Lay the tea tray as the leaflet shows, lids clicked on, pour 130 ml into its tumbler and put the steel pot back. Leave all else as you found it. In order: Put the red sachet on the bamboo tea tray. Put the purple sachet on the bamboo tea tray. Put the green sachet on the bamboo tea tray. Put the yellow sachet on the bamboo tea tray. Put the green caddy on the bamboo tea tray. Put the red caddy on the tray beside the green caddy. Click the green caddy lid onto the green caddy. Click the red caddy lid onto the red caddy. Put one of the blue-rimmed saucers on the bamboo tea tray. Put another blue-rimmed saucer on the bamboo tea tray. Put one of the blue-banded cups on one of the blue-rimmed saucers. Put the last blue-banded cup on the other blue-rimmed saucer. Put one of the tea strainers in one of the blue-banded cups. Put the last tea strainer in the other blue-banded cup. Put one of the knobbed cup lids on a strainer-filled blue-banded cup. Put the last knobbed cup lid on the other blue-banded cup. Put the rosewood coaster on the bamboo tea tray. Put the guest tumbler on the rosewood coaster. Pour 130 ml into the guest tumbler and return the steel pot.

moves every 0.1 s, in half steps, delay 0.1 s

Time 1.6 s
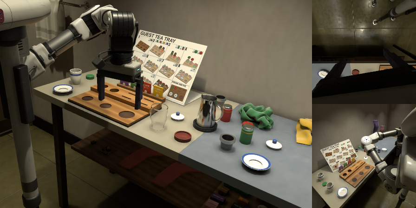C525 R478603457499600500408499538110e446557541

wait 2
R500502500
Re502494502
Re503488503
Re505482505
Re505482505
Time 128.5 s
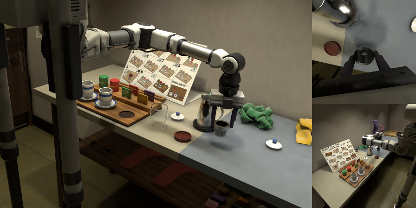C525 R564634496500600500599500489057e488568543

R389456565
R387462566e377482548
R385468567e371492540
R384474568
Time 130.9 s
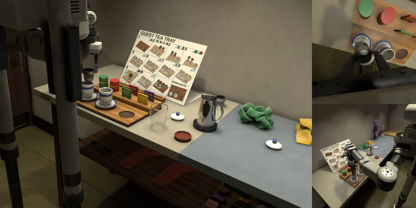C525 R431621573501600499599499489057e360567517

hold
hold
R500510500
R500522500
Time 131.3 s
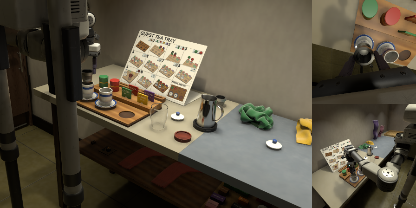C525 R430623574500600499599500489057e360567517

R500530500
R500530500
R502530499
R500530500
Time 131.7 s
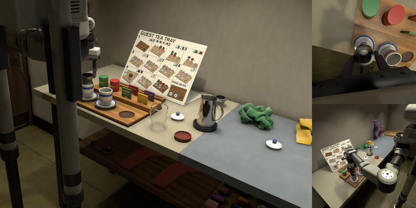C525 R430628574500600499599500489057e360569517

R500530500
R500528500
R500518500
hold
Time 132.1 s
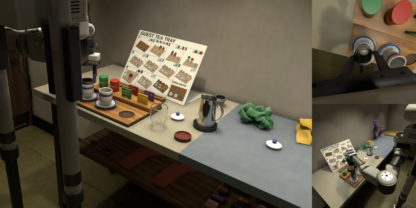C525 R430634574500600499599500489057e360572517

hold
R500504500500500500527
hold
hold
hold
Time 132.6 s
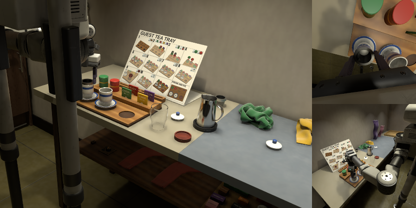C525 R430634574500600499599500489059e360572517

hold
hold
R504488499
R514468499
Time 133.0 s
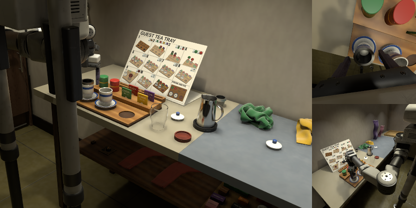C525 R430635574500600499599500489084e360573517

R541456495
R577460490
R611472488
R628482488
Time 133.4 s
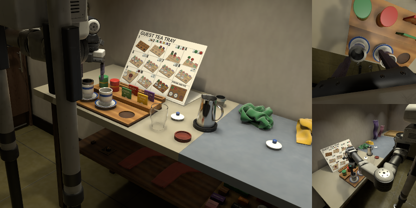C525 R438628573500600499599500489084e363569522

R635490488
R636494489e592502584
R636498492e604506580
R636500497
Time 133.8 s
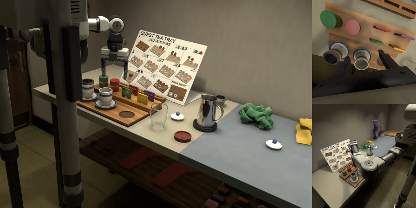C525 R464625570500600499599500489084e380567539

R638500498
R636504499
R636506502
R636508507
